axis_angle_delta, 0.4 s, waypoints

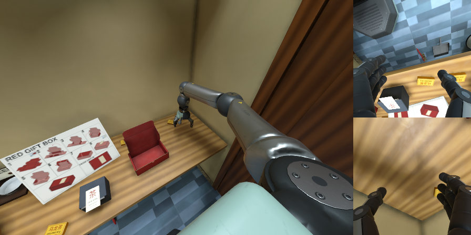R 651 -426 917, 9 -10 -99, 72 69 -1, 101, tips 0 -61 145, 23 59 147, 0 58 147, -23 58 147. L 302 381 919, 13 -6 -99, 38 92 0, 102, tips 0 61 145, 23 -59 147, 0 -59 147, -23 -59 147. Base. Camera 118 -43 1550, 65 -39 -65, -52 -86 0

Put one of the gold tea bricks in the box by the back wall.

right position: 0.5 0.0 -0.4; rotation: -0.02 1.00 -0.08 0.3; gripper: 10.2; thumb: 0.0 0.0 0.0; index: 0.0 0.0 0.0; middle: 0.0 0.0 0.0; ring: 0.0 0.0 0.0
left position: 0.5 0.0 -0.2; rotation: -0.04 1.00 -0.06 0.3; gripper: 10.2; thumb: 0.0 0.0 0.0; index: 0.0 0.0 0.0; middle: 0.0 0.0 0.0; ring: 0.0 0.0 0.0
base: 7.8 0.0 0.1
